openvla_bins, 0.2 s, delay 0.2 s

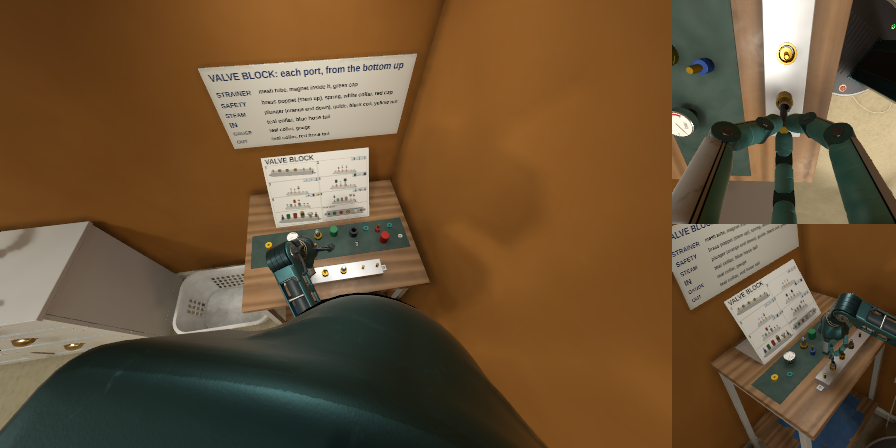R -105 151 772, 0 54 84, -33 79 -51, 6, tips 0 -11 152, 9 5 153, -11 6 152. Base. Head 20 57. Camera 844, 0 -54 -84

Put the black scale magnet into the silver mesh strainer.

128 130 132 128 128 128 0 128 128 128 128 128 128 128 128 128 128 128 128 128 128
